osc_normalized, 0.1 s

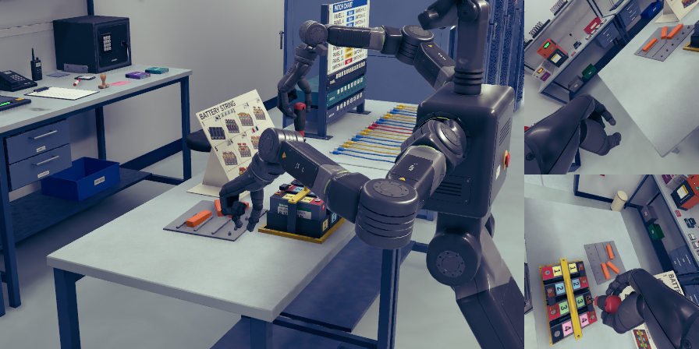R 495 -223 311, -23 -20 -95, 72 62 -31, 29, tips 15 26 124, 24 68 125, 7 71 125, -10 41 63, -21 39 57. L 366 371 202, 0 0 -100, -99 17 0, 6, tips 16 -32 124, 16 -62 126, 6 -43 74, -10 -40 66, -22 -39 59. Base. Camera -306 1658 792, 42 -85 -31, -90 -44 0

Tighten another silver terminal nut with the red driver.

[0.004, -0.002, 0.001, 0.000, -0.001, -0.327, 0.72, 0.000, 0.000, 0.000, 0.000, 0.000, 0.000, 0.000, 0.000, 0.000, 0.000, 0.000, 0.000, -0.002, 0.000, -0.007, 0.000, 0.000, 0.000, 0.000, 0.000, 0.000, 0.87, 0.000, 0.000, 0.000, 0.000, 0.000, 0.000, 0.000, 0.000, 0.000, 0.000, 0.000, 0.000, 0.000, 0.000, 0.000, 0.000, 0.000, 0.000]
